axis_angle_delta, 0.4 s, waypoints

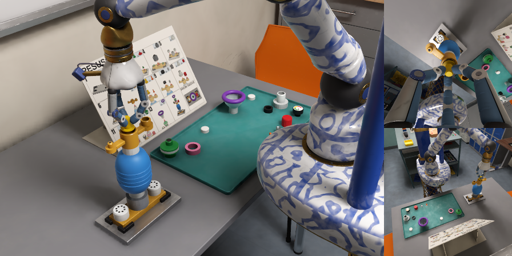R 425 328 296, 0 0 -100, 20 -98 0, 12, tips 0 -13 146, 15 8 146, -10 6 146. Base. Camera -248 896 833, 54 -64 -55, -78 -63 -3

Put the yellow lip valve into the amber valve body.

position: 0.0 0.0 -1.6; rotation: 0.44 -0.84 0.31 0.1; gripper: 0.0; thumb: 0.0 1.5 -0.8; index: -1.9 -1.1 -1.2; middle: 1.8 -1.1 -1.2
base: 0.0 0.0 0.0
